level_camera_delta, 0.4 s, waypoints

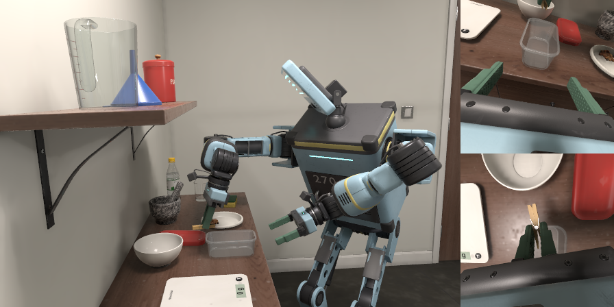R -92 396 1022, -33 94 -9, -24 1 97, 11. L 132 445 1045, -92 38 -5, -5 0 100, 110. Camera 506, -1 17 99, 100 4 0

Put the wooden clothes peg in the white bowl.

R373509474499471503496 L500502500500500500500
